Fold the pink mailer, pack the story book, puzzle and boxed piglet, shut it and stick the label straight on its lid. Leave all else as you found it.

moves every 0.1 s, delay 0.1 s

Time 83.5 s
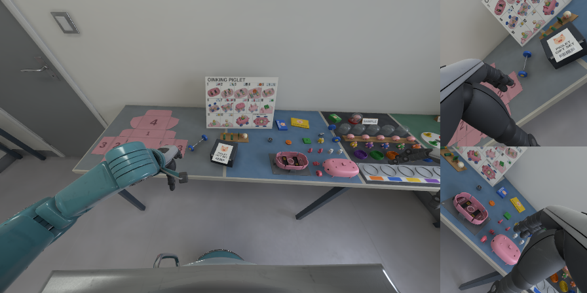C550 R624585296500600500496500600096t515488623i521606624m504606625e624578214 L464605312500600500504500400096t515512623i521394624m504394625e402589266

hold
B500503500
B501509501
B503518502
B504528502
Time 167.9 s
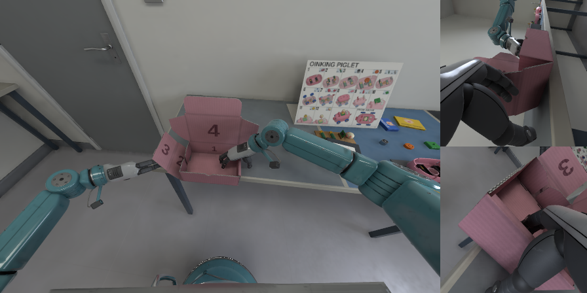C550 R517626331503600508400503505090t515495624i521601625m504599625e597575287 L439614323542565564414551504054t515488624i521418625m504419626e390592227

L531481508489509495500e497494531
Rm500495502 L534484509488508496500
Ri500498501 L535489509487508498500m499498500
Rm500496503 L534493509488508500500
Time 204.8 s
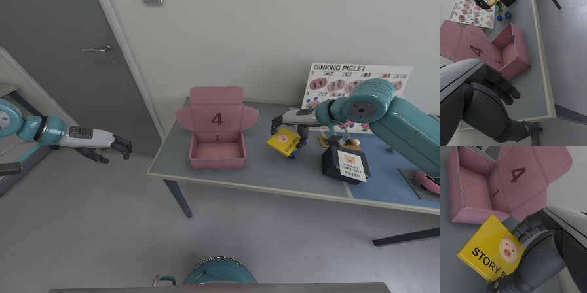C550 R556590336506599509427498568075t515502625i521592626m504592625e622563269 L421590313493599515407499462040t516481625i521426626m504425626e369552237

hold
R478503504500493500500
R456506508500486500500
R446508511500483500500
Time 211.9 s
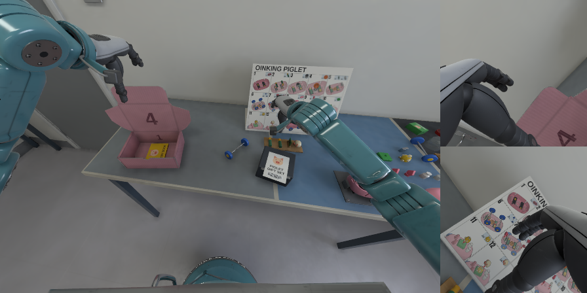C550 R555590364512590541487461591093t515493624i521601625m504601625e603582276 L441545345486591539488538408096t515512623i521394624m504394625e392555279

B499429502
B499427503
B499426503
B499426503
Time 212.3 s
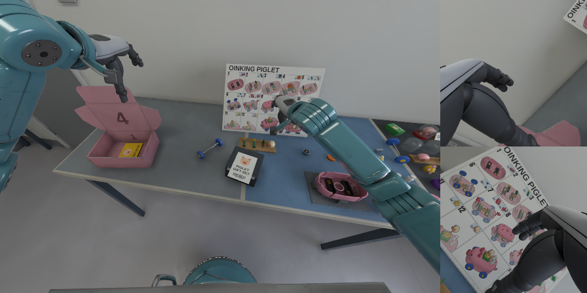C550 R555590364512590541487461591093t515493624i521601625m504601625e603582276 L441545345486591539488538408096t515512623i521394624m504394625e393555279

B499426502
B499426502
B499427503
B500428503
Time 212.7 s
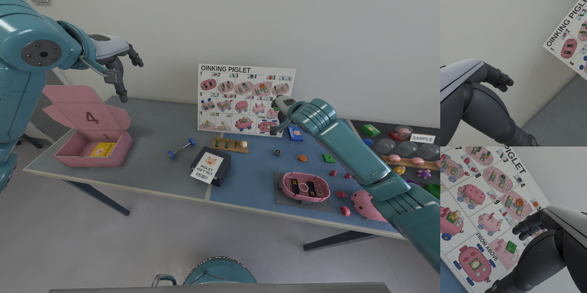C550 R555590364512590541487461591093t515493624i521601625m504601625e607582276 L441545345486591539488538408096t515512623i521394624m504394625e396555279

B499429503
B499430502
B499432502
B499434502
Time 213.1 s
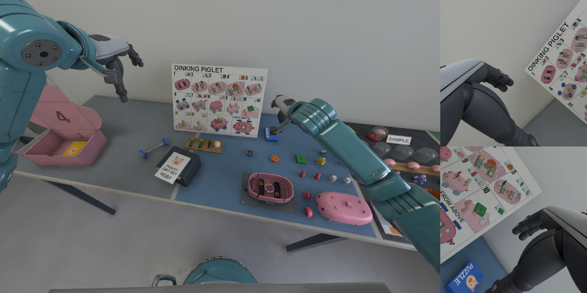C550 R555590364512590541487461591093t515493624i521601625m504601625e603582276 L441545345486591539488538408096t515512623i521394624m504394625e392555279

B499437503
B499440502
B500443502
B500446502
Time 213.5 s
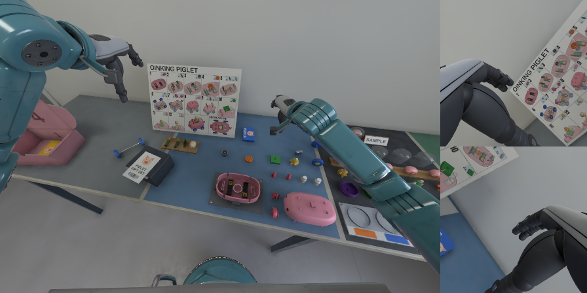C550 R555590364512590541487461591093t515493624i521601625m504601625e606582276 L441545345486591539488538408096t515512623i521394624m504394625e395555279

B499449502
B499453502
B499457501
B500462501
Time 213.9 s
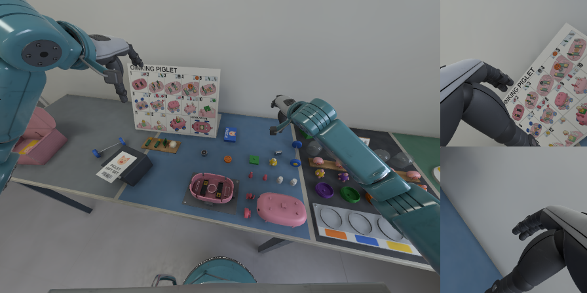C550 R555590364512590541487461591093t515493624i521601625m504601625e605582276 L441545345485591539488538408096t515512623i521394624m504394625e394555279

B500466501
B500471501
B499475501
B499480501
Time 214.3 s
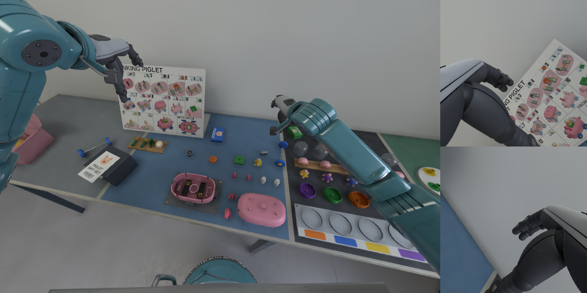C550 R555590364512590541487461591093t515493624i521601625m504601625e604582276 L441545345485591539488538408096t515512623i521394624m504394625e393555279

B500485501
B500490500
B500494500
hold
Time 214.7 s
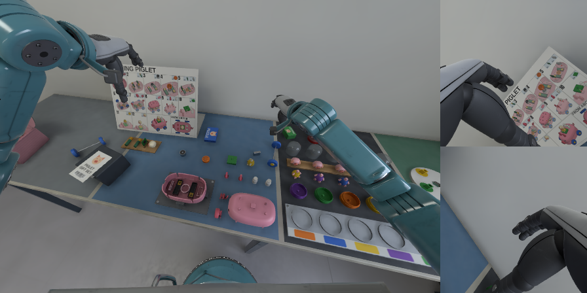C550 R555590364512590541487461591093t515493624i521601625m504601625e603582276 L441545345485591539488538408096t515512623i521394624m504394625e392555279

hold
hold
R523501514493500500500t500506500i500495500m500495500 L515519511497500500500
R547502528486500500500 L531538522493500500500
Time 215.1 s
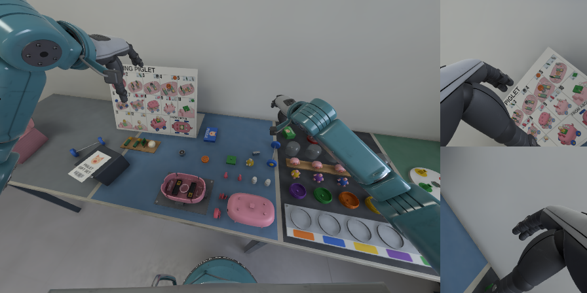C550 R555590364512591540487462591093t515493624i521601625m504601625e604580277 L441545345486591539488538408096t515512623i521394624m504394625e394556280

R557507535483500500500t500505500i500496500m500495500 L540548528491500500500
R554515533483499500500t500501500i500499500m500499500 L539547528492500500500
R543530527483499500500t500506501i500496501m500498500 L537547527492500500500
R532542520484500499500t500502500i500498500m500498500 L538547527492500500500
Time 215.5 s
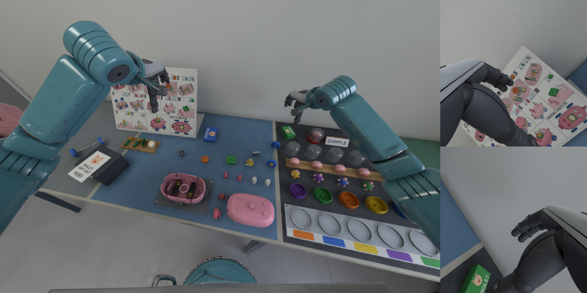C550 R575594376513597519486483597082t515499624i521596625m504596625e605572282 L455563355486595529488527405096t515512623i521394624m504394625e405561286

R517533511490500499500t500505500i500498500 L538547527492500500500
Rt500510500i500495500m500497500 L538547527492500500500
R500501500t500501500i500501500m500499500 L537548526492500499500
Rt500496500i500501500 L536549526493500499500e542502508
